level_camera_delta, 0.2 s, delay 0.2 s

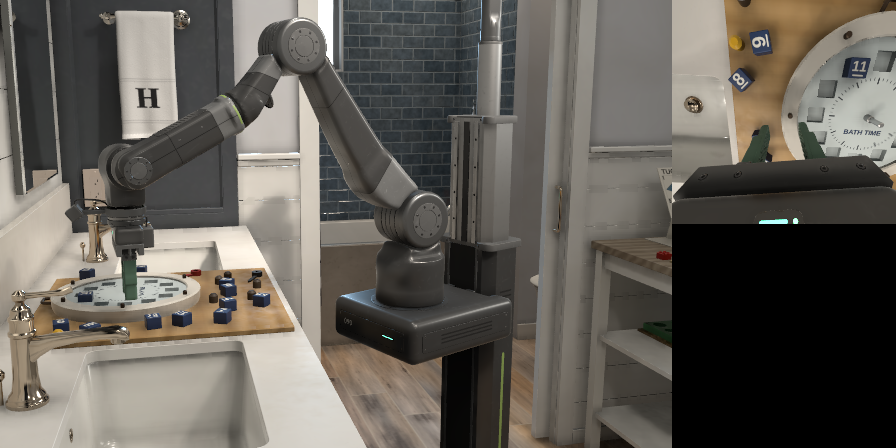R -373 340 1248, -1 100 0, -35 0 94, 41. Base. Camera 1315, 0 17 98, 100 0 0

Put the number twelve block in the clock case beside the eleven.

R547516467500491499500 B500500500
